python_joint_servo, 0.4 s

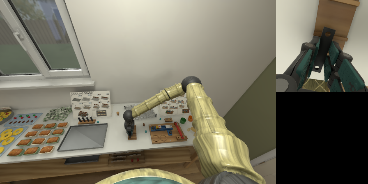R joints 92 36 56 116 76 60 103, 591 -95 72, 0 0 -100, -32 -95 0, 19. Torso joints 824. Base. Camera 134 -26 867, 77 -24 -60, -30 -95 0
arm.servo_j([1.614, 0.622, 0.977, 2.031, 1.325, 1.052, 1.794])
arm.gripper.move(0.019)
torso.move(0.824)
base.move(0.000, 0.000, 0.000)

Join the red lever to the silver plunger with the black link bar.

arm.servo_j([1.683, 0.786, 0.988, 2.119, 1.367, 1.106, 1.972])
arm.gripper.move(0.000)
torso.move(0.822)
